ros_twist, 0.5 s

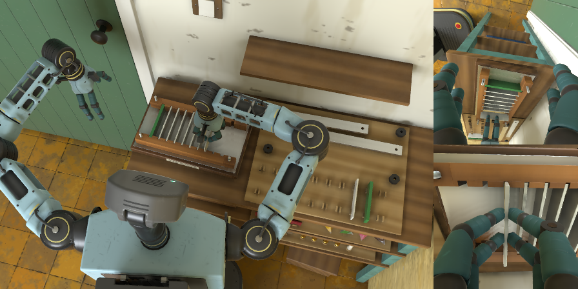R 451 -89 88, 0 1 -100, 21 98 1, 0, tips 19 -7 131, 19 9 131, -19 8 131, -19 -8 130. L 512 246 185, -1 -24 -97, 100 -1 0, 112, tips 19 66 131, 19 -66 131, -19 -66 131, -19 66 131. Base. Camera -209 -183 1409, 43 5 -90, 5 -100 -3

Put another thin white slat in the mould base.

right_twist: {linear: {x: -0.001, y: -0.001, z: -0.029}, angular: {x: 0.00, y: 0.00, z: 0.00}}
right_gripper: {position: 0.000}
right_thumb: {thumb_x: 0.000, thumb_y: -0.002, thumb_z: 0.001}
right_index: {index_x: 0.000, index_y: 0.000, index_z: 0.000}
right_middle: {middle_x: 0.000, middle_y: 0.000, middle_z: 0.000}
right_ring: {ring_x: 0.000, ring_y: 0.000, ring_z: 0.000}
left_twist: {linear: {x: 0.000, y: 0.000, z: 0.000}, angular: {x: 0.00, y: 0.00, z: 0.00}}
left_gripper: {position: 0.112}
left_thumb: {thumb_x: 0.000, thumb_y: 0.000, thumb_z: 0.000}
left_index: {index_x: 0.000, index_y: 0.000, index_z: 0.000}
left_middle: {middle_x: 0.000, middle_y: 0.000, middle_z: 0.000}
left_ring: {ring_x: 0.000, ring_y: 0.000, ring_z: 0.000}
cmd_vel: {linear: {x: 0.000, y: 0.000}, angular: {z: 0.000}}
